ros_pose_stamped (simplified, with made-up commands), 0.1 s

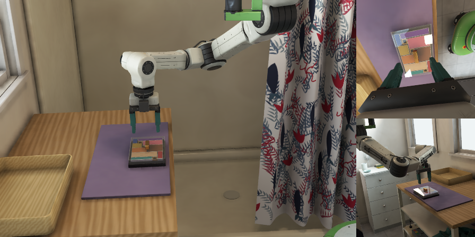R 745 23 113, 0 0 -100, -98 -18 0, 71. Base. Camera 380 1523 792, 15 -91 -39, -99 -15 -4
pose: {position: {x: 0.7448, y: 0.0233, z: 0.1129}, orientation: {x: -0.769, y: 0.639, z: -0.002, w: 0.001}}
gripper: {position: 0.0713}
base: {forward: 0.0000, left: 0.0000, turn_left: 0.000}

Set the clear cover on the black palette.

pose: {position: {x: 0.7440, y: 0.0234, z: 0.1485}, orientation: {x: -0.769, y: 0.639, z: -0.001, w: 0.000}}
gripper: {position: 0.0940}
